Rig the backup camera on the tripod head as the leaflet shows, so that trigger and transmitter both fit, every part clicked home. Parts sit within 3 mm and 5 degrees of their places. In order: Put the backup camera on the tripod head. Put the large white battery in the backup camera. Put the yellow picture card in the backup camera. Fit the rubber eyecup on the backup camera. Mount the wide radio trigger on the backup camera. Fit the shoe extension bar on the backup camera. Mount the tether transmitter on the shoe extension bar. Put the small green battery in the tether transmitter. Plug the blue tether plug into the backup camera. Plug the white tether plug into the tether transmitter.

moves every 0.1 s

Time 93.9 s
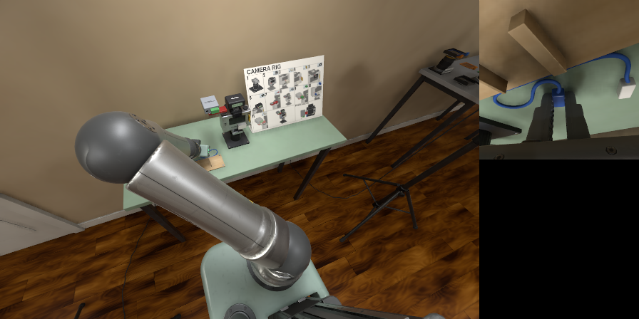C554 R457664383505580560400500508012e460548290

R500492500
R501483500
R506476500500498500500
R510474500500496500500
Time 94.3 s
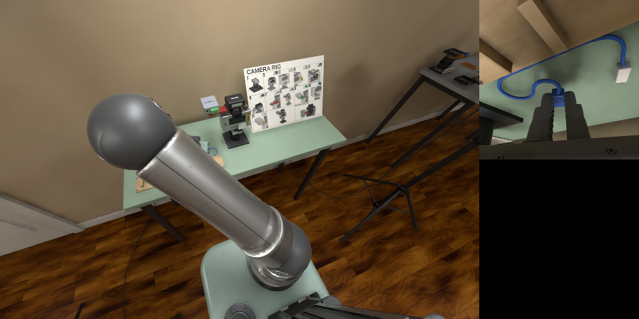C554 R458658383504580560400500506012e468541292

R516476499500494500500
R521480499499493500500
R522482499498492500500
R524483499498492500500
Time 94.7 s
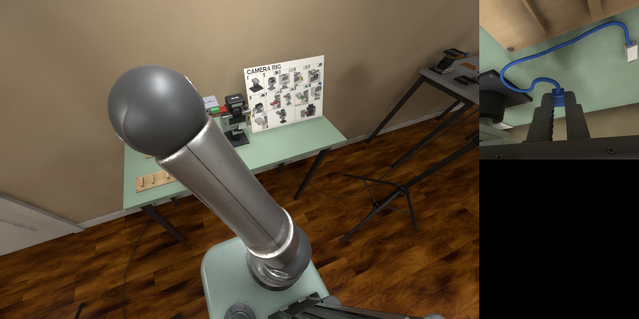C554 R466648382498581559400500496012e481532291

R522485498497492500500
R519487498496494500500
R520486499497494500500
R521486498498492500500
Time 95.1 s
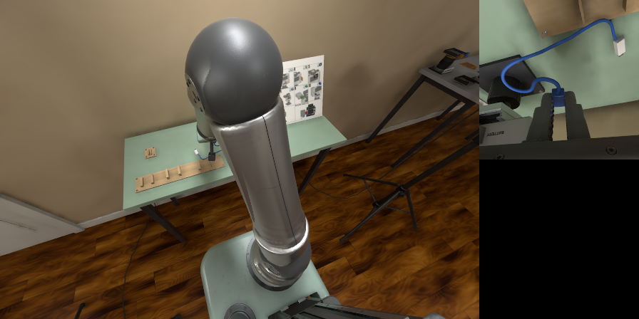C554 R475642382492583555401500485012e502524295

R523486498499492500500
R523486500501492501500
R520488499502492501500
R517490502503493500500
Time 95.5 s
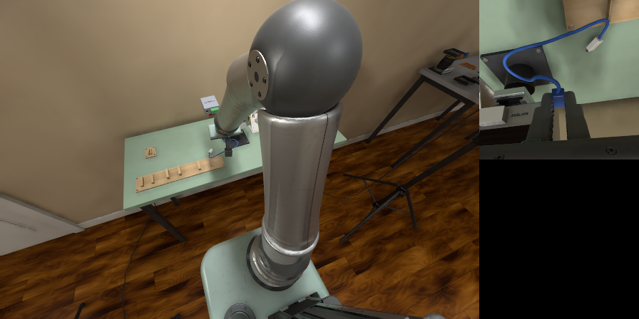C554 R484636381484583554404499473012e517521293

R514493505503494500500
R511494507502495501500
R507495510502497501500
R502497513
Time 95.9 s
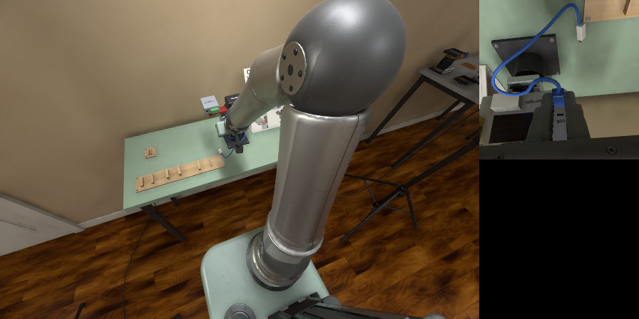C554 R489633384480580556406499466012e523520293

R497499511
R498500508
R498500504
hold
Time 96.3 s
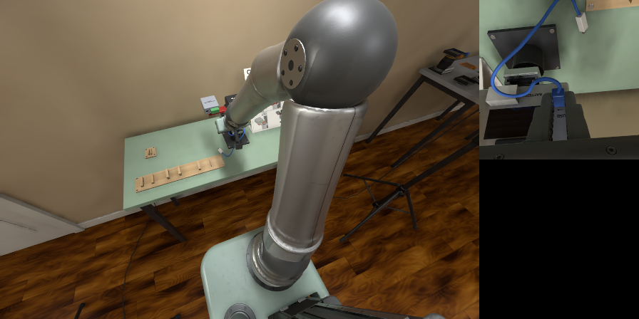C554 R488633388479580556406500466012e524521296

hold
hold
R500499501500499500500
R499499503
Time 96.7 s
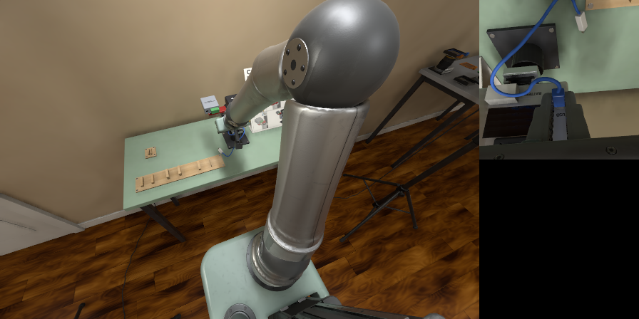C554 R488632388479580556406500465012e525521296

R499499504
R498500505
R498500505
R498500505
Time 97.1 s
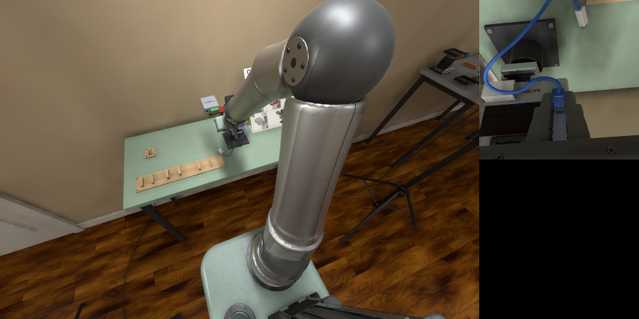C554 R487633390479580556406500465012e525522298

R498499505
R498499507501500500500
R497499508502500500500
R497499509
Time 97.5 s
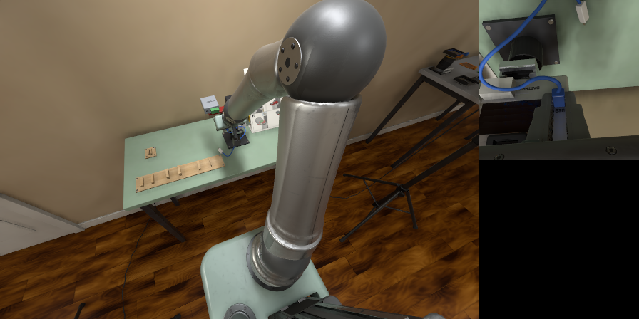C554 R487633392480580556406500466012e524522300

R498498506
R500500501500500500500
hold
hold
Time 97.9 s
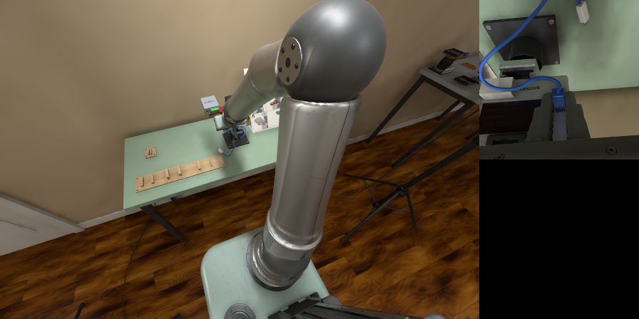C554 R487633391480580556406501466012e524522299

hold
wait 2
R500499501500500501511
hold
R500499501500500500500
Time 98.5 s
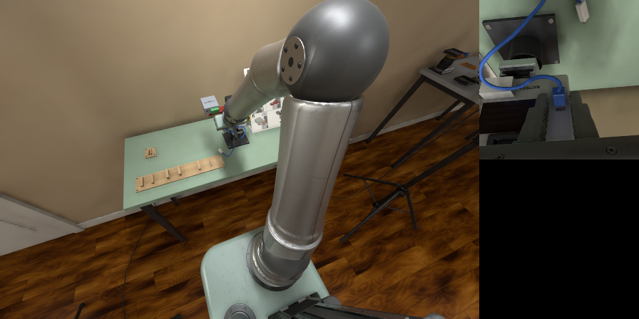C554 R487632392479580556406500466023e525522299

hold
hold
hold
hold
R503491490
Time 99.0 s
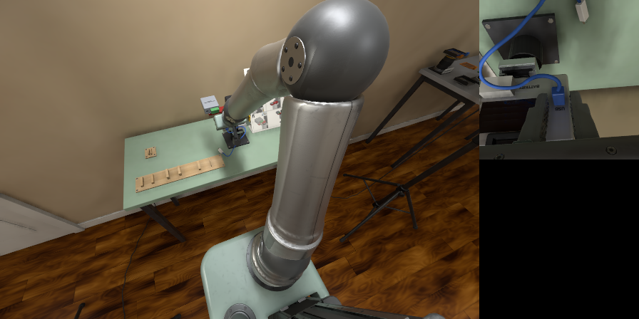C554 R487632392479580556406500465023e525522299

R503484482499499498500
R494487480498497493500
R481498483495495488500
R475507485494494485500
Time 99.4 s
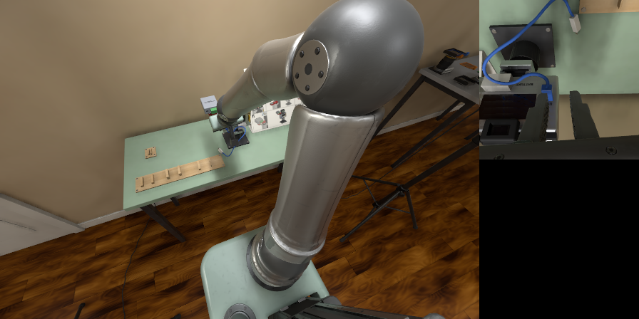C554 R484628384485584552408508461023e526520293

R478513487494494485500
R481518486494494485500
R483520486494494485500
R484521488494494485500
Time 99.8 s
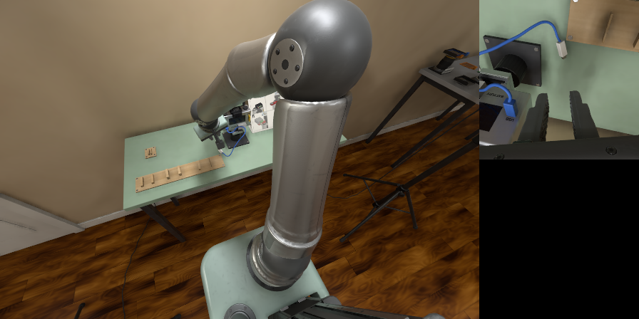C554 R475635377501590544416525452023e521523302

R484521492494494485500
R484520498495494485500
R483519504495494485500
R482518509494494485500e480526538
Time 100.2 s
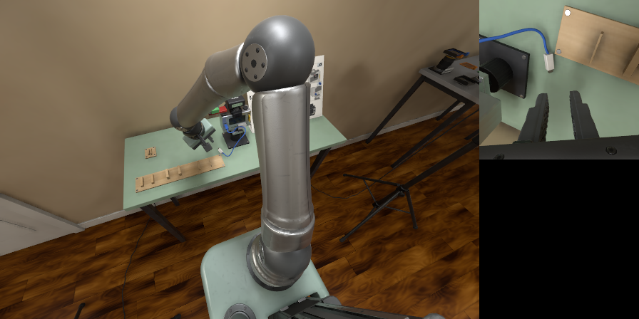C554 R468644376519591537428538442023e513531316

R484518512495495486500
R492519513497497491500
R498519511498498495500
R501512506
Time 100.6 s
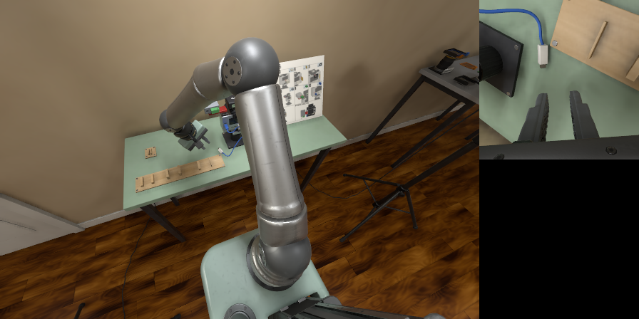C554 R463652381531589533438545435023e505541329

hold
hold
hold
R509499497502504498500
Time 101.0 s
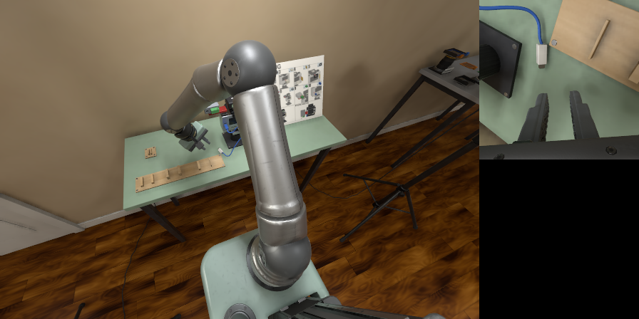C554 R463653382531589533439545435023e505541329

R519499495504509495500
R524504495504510495500
R524509498504509496500
R520514502503506497500
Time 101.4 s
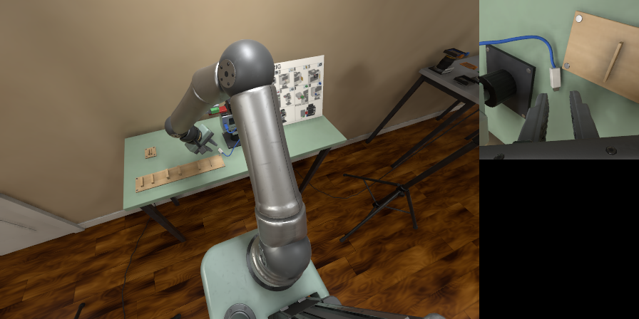C554 R473655380541585533434553447023e504541328

R513518505
R508516506
R505512504
R504508503
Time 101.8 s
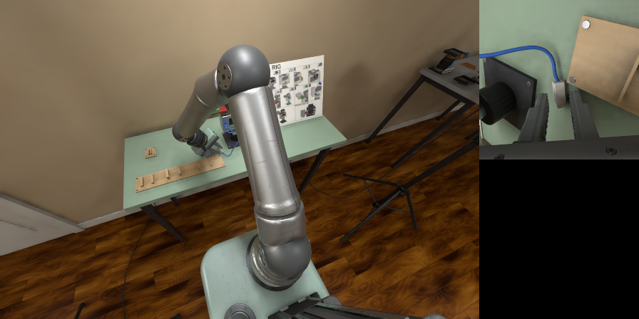C554 R477661382543584533433554449023e503544331

R503506502e503504506
R502503502
R502502502
R501503501
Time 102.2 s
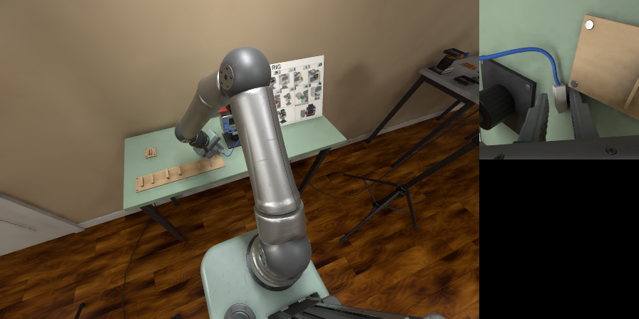C554 R478663383543584533433554449023e504545333

R501503501500500500477
hold
R501503501
hold
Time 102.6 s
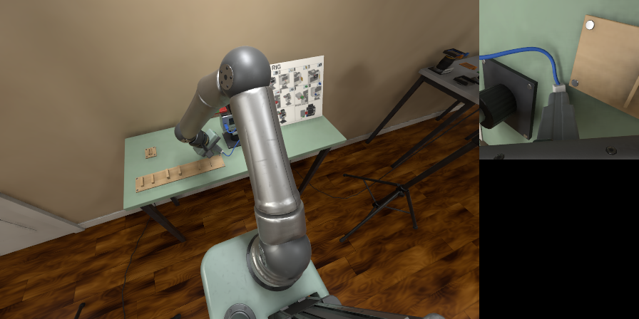C554 R479662383543584533434555449000e504545333

hold
hold
hold
hold
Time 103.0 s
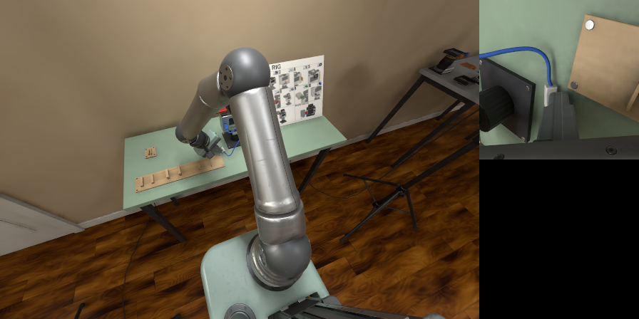C554 R479664383543584533433554449000e503546333

hold
R499494498499500501500
R498488495498501502517
R500486493497503505500
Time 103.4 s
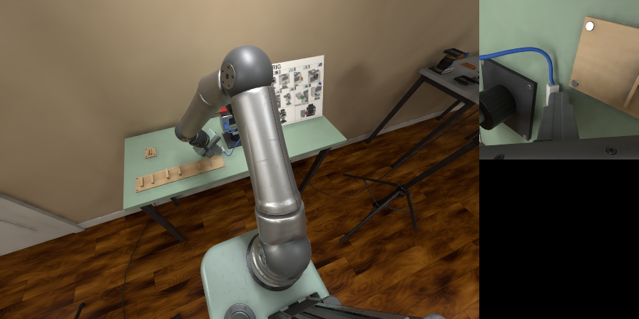C554 R478661382542585532432552448003e505544332

R502487493496504507500
R504488494496504506500
R502491496496503505500
R501495498498502503500
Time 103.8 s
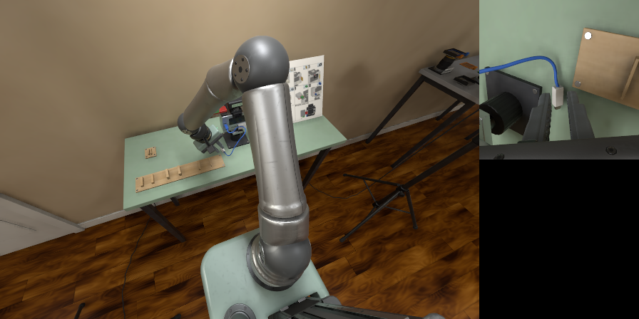C554 R479656380535590524425543449017e511539329

hold
hold
hold
R501505506500505500504
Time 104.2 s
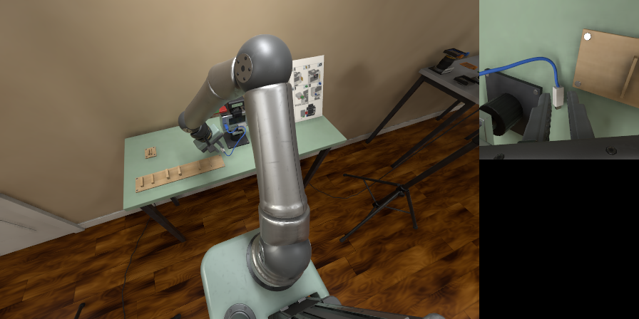C554 R479656379535591524424542450017e511539328

R502509511501509501500
R504512509501507501500
R505511504
R504511502500500499500
